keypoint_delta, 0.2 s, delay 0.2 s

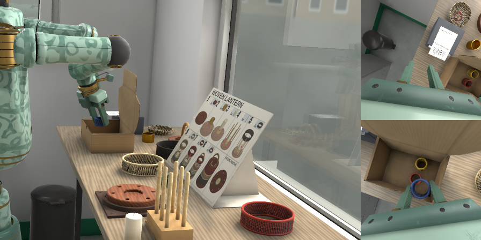R -247 428 1895, 30 91 30, 74 -2 -67, 44. L -318 354 2223, 22 97 13, 49 0 -87, 35. Base. Camera 535, 2 21 98, 100 -8 0

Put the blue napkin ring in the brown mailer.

R525522591506498495492499508 L500500500 B500500500
